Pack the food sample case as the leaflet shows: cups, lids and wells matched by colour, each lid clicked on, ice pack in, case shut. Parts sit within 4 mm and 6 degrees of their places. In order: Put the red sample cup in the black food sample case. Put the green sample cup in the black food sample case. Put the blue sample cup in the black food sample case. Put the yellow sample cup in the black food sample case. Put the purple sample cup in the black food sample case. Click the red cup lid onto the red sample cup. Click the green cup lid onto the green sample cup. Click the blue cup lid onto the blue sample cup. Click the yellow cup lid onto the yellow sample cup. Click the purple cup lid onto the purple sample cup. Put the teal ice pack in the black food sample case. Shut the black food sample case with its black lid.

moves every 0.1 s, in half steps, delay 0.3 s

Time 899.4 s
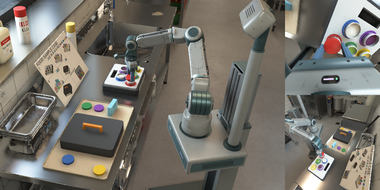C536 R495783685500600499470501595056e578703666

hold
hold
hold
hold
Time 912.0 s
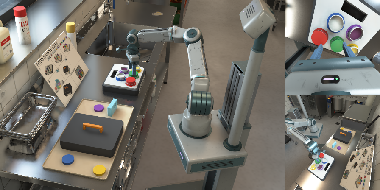C536 R494779692500600500470500595067e576702665

R446500370
R446500370
R447500373
R447500373
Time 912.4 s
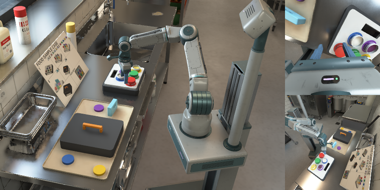C536 R484778670500600500470500595067e570698663

R446500370
R446500370
R446500370
R447500373
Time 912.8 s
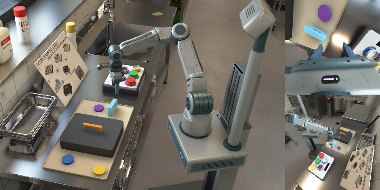C536 R471778641500600500470500595067e554693656

R447500373
R447498373
R446500370
R446500370
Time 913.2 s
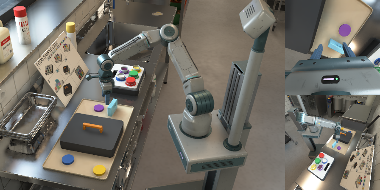C536 R461778619500600501470500595067e541692650

R448500371
R447498373
R447500373
R445500372
